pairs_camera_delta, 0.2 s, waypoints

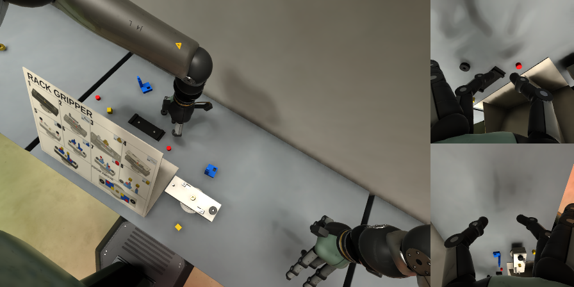R 251 257 552, -11 37 92, -52 77 -37, 52, tips 0 -35 145, 23 103 129, 0 34 147, -23 103 129. L -138 -60 709, -34 42 84, 15 91 -40, 26, tips 0 23 145, 23 -103 129, 0 -21 147, -23 -102 129. Base. Camera 1582, 11 -36 -93

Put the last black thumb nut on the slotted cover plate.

R: position x=+0 y=+1 z=+0 grip=-1 thumb thumb_x=+0 thumb_y=+0 thumb_z=+0 index index_x=+0 index_y=+0 index_z=+0 middle middle_x=+0 middle_y=+0 middle_z=+0 ring ring_x=+0 ring_y=+0 ring_z=+0 | L: position x=-45 y=-77 z=+38 rotation rx=+3.4 ry=-9.7 rz=-8.6 grip=-1 thumb thumb_x=+0 thumb_y=+0 thumb_z=+1 index index_x=+0 index_y=+0 index_z=+0 middle middle_x=+0 middle_y=+0 middle_z=+0 ring ring_x=+0 ring_y=+0 ring_z=+0 | base forward=+0 left=+0 turn_left=+0.0
